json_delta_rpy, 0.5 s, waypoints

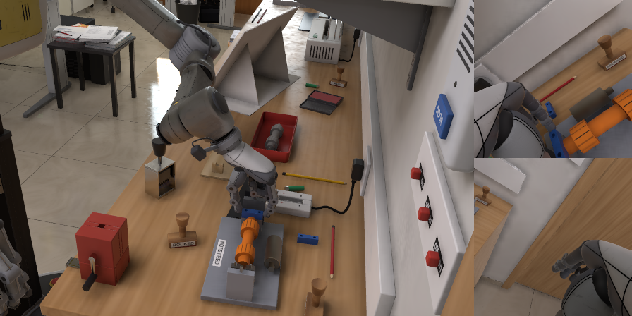R 524 -424 230, 0 0 -100, 100 0 0, 104, tips 9 -10 133, 25 112 135, 7 113 135, -11 113 131. L 687 67 77, 0 0 -100, -95 -31 0, 26, tips 14 -22 134, 16 -81 136, 7 -47 73, -11 -43 65. Base. Camera 988 -705 690, -35 79 -51, 90 44 6

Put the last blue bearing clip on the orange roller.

{"right": {"position": {"x": 0.3, "y": 0.1, "z": -0.1}}, "left": {"position": {"x": -0.1, "y": 0.0, "z": -0.5}, "rotation": {"roll": 0.0, "pitch": 0.1, "yaw": 0.0}, "grip": 0.32, "thumb": {"thumb_x": -1.0, "thumb_y": 5.0, "thumb_z": 0.0}, "index": {"index_x": 0.0, "index_y": -4.5, "index_z": 0.0}, "middle": {"middle_x": 0.0, "middle_y": 0.1, "middle_z": 5.5}, "ring": {"ring_x": 0.0, "ring_y": 0.0, "ring_z": 5.3}}, "base": {"forward": 0.1, "left": 0.1, "turn_left": 0.0}}
